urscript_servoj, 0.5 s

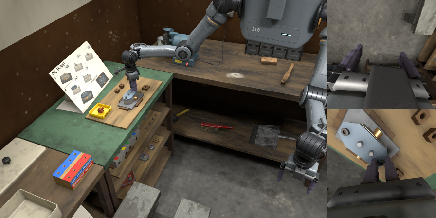R joints 11 29 71 59 -74 -92 -151, 266 -708 89, 0 0 -100, -48 -88 0, 20. L joints 29 -1 12 76 -27 -105 16, 579 276 162, 0 0 -100, 0 -100 0, 94. Torso joints 615. Base. Camera 1337 219 1044, -65 -43 -63, -52 85 -5
servoj([0.1992, 0.5103, 1.2328, 1.0360, -1.2882, -1.6047, -2.6335]) # right
rq_move(200) # right
servoj([0.4977, -0.0226, 0.2048, 1.3229, -0.4627, -1.8351, 0.2787]) # left
rq_move(0) # left
set_torso([0.615])
set_base([0.000, 0.000, 0.0000])

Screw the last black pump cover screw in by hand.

servoj([0.1812, 0.5536, 1.1928, 0.9898, -1.3885, -1.5513, -2.8649]) # right
rq_move(254) # right
servoj([0.4981, -0.0231, 0.2052, 1.3240, -0.4628, -1.8365, 0.2785]) # left
set_base([0.000, 0.000, 0.0002])
